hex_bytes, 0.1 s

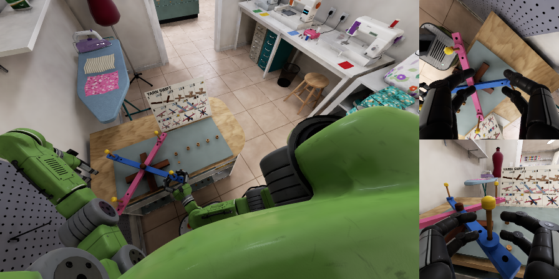R -200 752 226, -57 8 82, 82 1 57, 36, tips 18 -27 131, 18 26 130, -18 26 131, -18 -26 130. L -540 602 193, 0 100 0, -87 0 49, 50, tips 18 33 146, 18 -33 147, -18 -33 147, -18 33 146. Base. Camera 887, 0 86 51, 100 0 0

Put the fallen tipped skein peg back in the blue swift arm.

8037FE7BA800800800AFB8008008008008008008008008008008008008008008008008008009AE800800800800800800800800800800800800800800800
